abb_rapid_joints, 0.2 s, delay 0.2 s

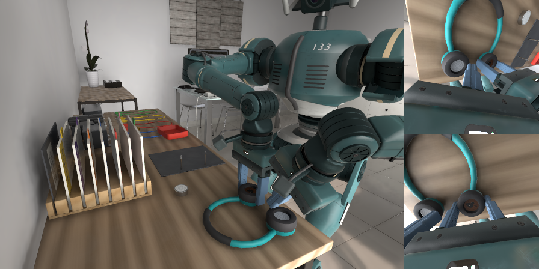R joints 87 -2 -101 81 -91 78 -84, 411 91 804, 0 1 -100, -21 -98 -1, 58. L joints 67 55 -76 103 -77 71 -152, 428 166 828, -10 -51 -86, -19 -84 52, 0. Torso joints 315. Base. Camera 790 375 1105, -59 -74 -33, -78 62 2
T_ROB_R: MoveAbsJ [87.1,-1.7,-101.3,81.2,-91.1,78.0,-84.4], vmax, fine, tool0;
T_ROB_R: g_MoveTo 57.7;
T_ROB_L: MoveAbsJ [67.3,55.4,-76.1,102.7,-76.8,71.1,-151.6], vmax, fine, tool0;
T_ROB_L: g_MoveTo 0.0;
Set_torso [315.5];
Set_base [0.0,0.0,0.0];

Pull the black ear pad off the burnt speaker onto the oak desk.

T_ROB_R: MoveAbsJ [88.2,-1.5,-100.3,81.5,-90.1,79.1,-84.6], vmax, fine, tool0;
T_ROB_R: g_MoveTo 47.8;
T_ROB_L: MoveAbsJ [66.3,54.7,-77.1,101.9,-78.1,70.2,-151.9], vmax, fine, tool0;
Set_torso [314.6];
Set_base [-0.2,-0.1,0.0];
